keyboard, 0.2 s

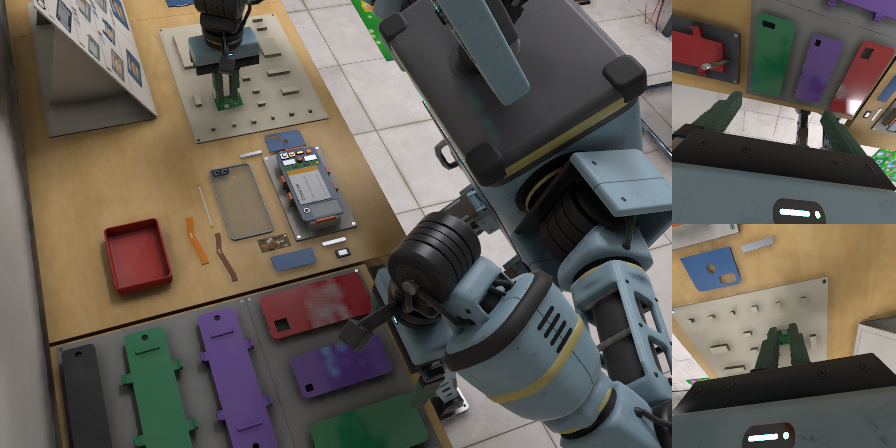R -124 805 915, 1 100 1, -92 1 -39, 15. L 144 715 360, 0 100 0, -36 0 93, 110. Base. Camera 867, 7 79 61, 100 -9 0

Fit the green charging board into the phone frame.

R> a7 f9 w23
